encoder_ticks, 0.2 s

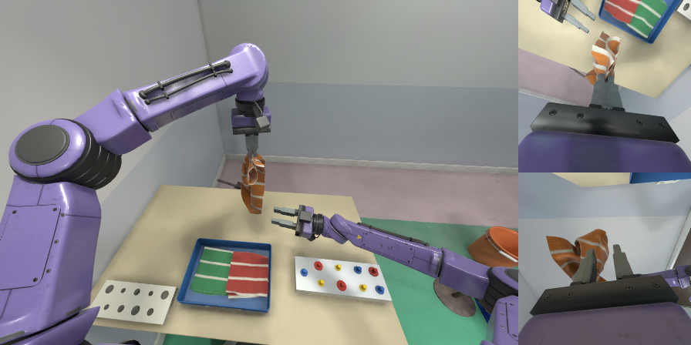R joints 60 59 88 109 18 -32 -130, 466 -38 1004, 21 97 -6, -97 20 -15, 32. L joints 120 16 81 69 -19 -124 108, 534 46 1229, -1 0 -100, -18 98 0, 3. Torso joints 815. Base. Head 3 44. Camera 132 4 1535, 72 4 -70, 5 -100 0
2733,2718,3051,3291,2252,1684,574,32,3411,2226,2971,2839,1829,639,3274,3,815,0,0,2048,2083,2549

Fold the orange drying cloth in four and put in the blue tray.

2716,2645,3069,3230,2255,1638,544,32,3412,2227,2971,2840,1829,640,3275,1,815,0,0,2048,2083,2549
